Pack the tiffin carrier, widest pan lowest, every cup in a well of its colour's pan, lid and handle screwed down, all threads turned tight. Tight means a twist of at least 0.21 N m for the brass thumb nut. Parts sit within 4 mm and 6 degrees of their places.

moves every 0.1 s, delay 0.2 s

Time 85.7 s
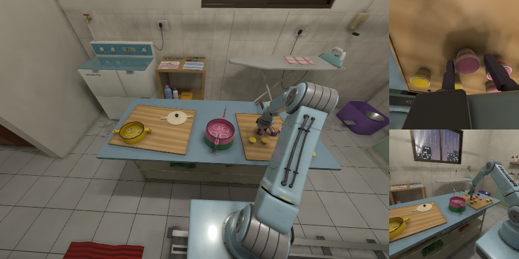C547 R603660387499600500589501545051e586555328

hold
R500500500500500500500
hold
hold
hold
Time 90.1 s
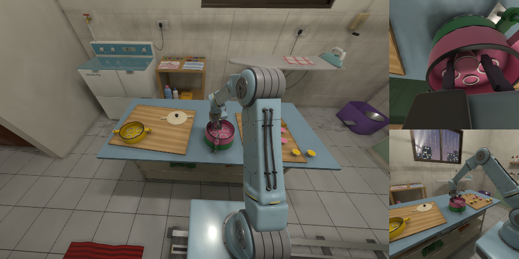C548 R528645387500600500593500536046e543542326

R544484501500498500500
R551491501
R556496501499499500500
R555498500500498500500
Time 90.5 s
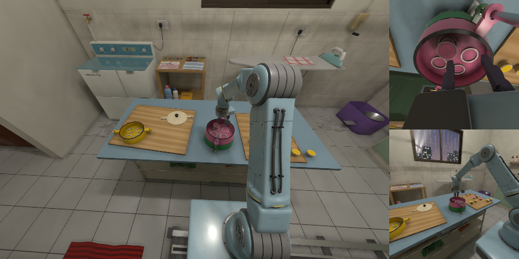C547 R539637388500600501593500538046e549538322

R555501501500498500500
R555503500500498500505
R555506499500498500500
R555507498500498500500
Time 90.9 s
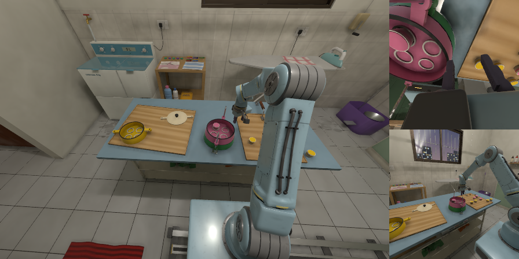C547 R563636388500600500592500540046e561539321

R554510498500498500500
R553513498500498500500
R552515497500498500500
R551517496
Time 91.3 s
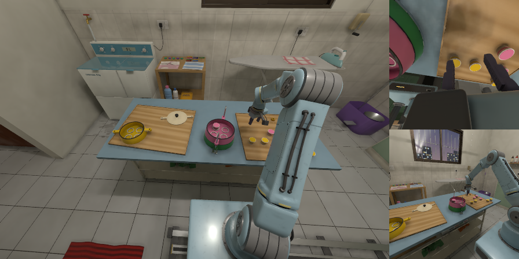C547 R587639388500600500590500543051e573542321

R550519496500498500500
R545518497
R531516498
R516513498
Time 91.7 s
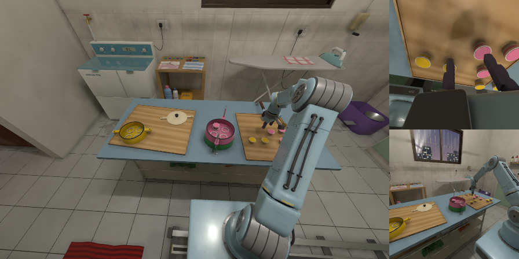C547 R609646387499600500589501546051e586550323

R505508500501499499500
R501505500
R499502500500500500500
hold
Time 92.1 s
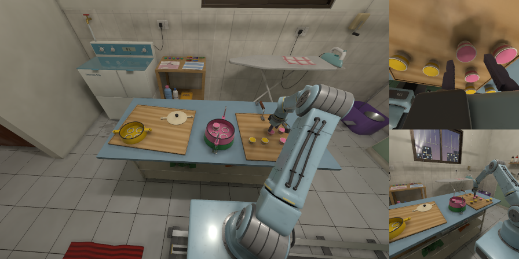C547 R619652386500600500589500547051e592555324

hold
hold
R501507500
R502514500
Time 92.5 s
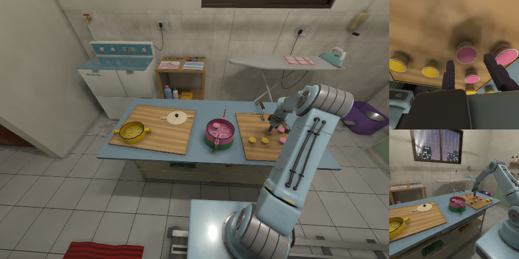C547 R618652387500600500589500547051e592555324

R502516500
R501513500
R501509500
R501504500
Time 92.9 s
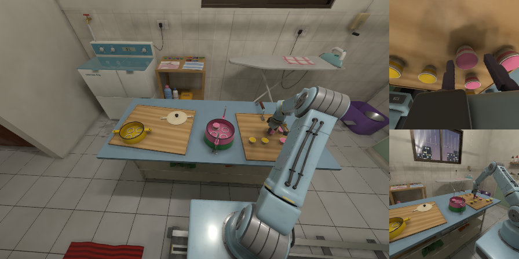C547 R619658387500600500589500547051e593558326

R501501500
R500501500500500500487
hold
hold
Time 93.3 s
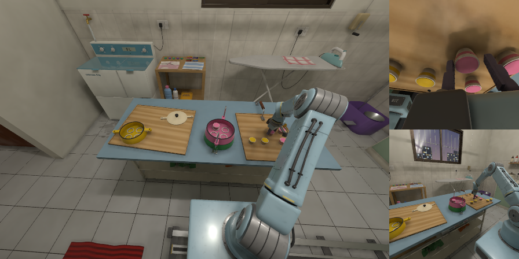C547 R619660387500600500589500546051e594559326

hold
hold
R500500500500500500497
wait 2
R500491500
R498480500
R491467498500499500500
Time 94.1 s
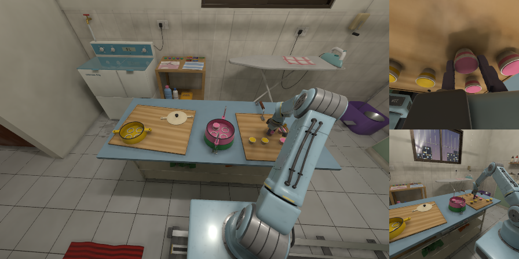C547 R619660387500600500589500547040e594559326

R481459496
R467461494500499500500
R456470491500498500500
R451480490
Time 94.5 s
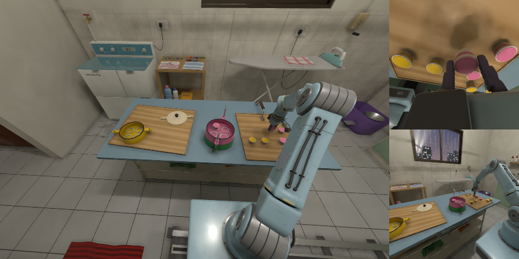C547 R615647386500600500588500547040e590551322

R448485489499499500500
R447490489499499500500
R445492489
R446492488500498501500
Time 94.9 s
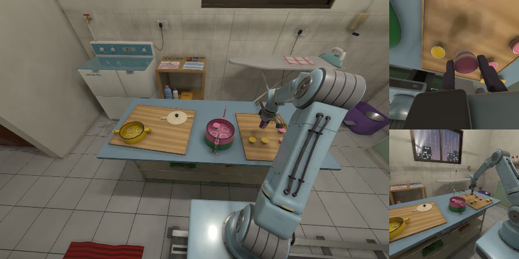C547 R595637381500600500587500549040e577539316

R445493488
R447493488500498500500
R446494489
R446496488500498500500
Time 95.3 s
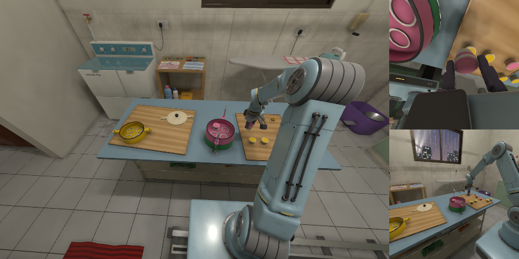C547 R571633376499600500586501551040e565532311

R448501488499498500500
R456513490499498500500
R465526492500498500500
R480528495
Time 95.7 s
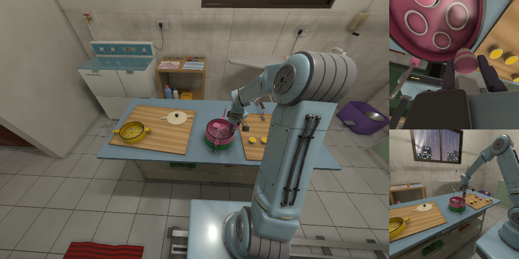C547 R548632370500600500585500553040e555528308

R493520498500499501500
R499512500
R500505500
R500502500
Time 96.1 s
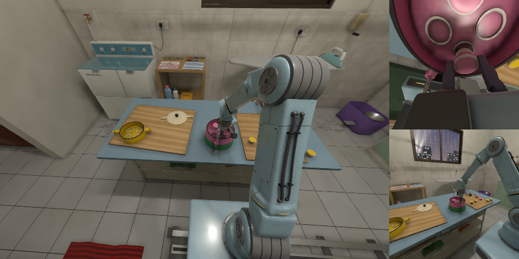C547 R538642367500600499584501555040e550532313

hold
hold
hold
R500503500
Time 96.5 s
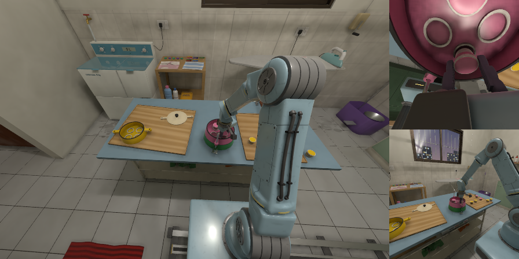C547 R538644368499600499583501555040e551532314

R501507500500500499500
R501507500
R500504500501501500506
R500502500
R500501500500500500500
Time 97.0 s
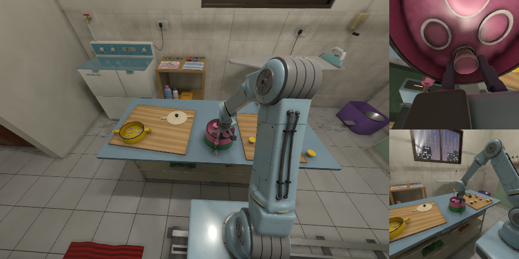C547 R538646368500600499583500555040e550533315

hold
hold
hold
R500491500
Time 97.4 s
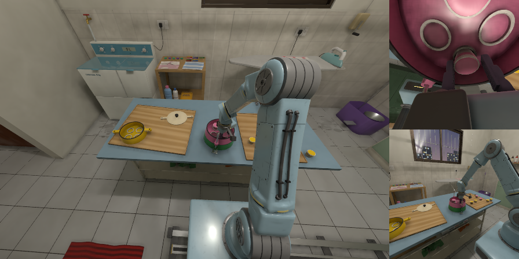C547 R538647368500600500584500555046e550534315

R502482500
R512474500500504500500
R525474500500509500500
R541482501500512500500
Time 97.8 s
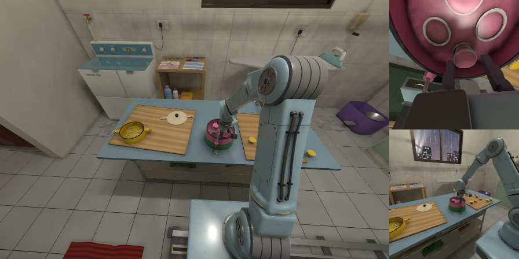C547 R539641368500600500584500554046e550532313

R552493503500514500500
R556501503500515500500
R556503502500515500500
R555504503500515500500
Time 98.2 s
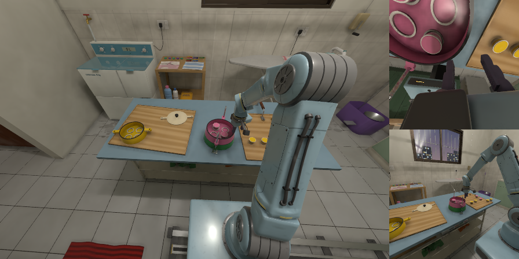C547 R558635369500600500593500537046e556529308

R555506503500515500505
R556509502500515500500
R555510502500515499500
R554511503500515499500
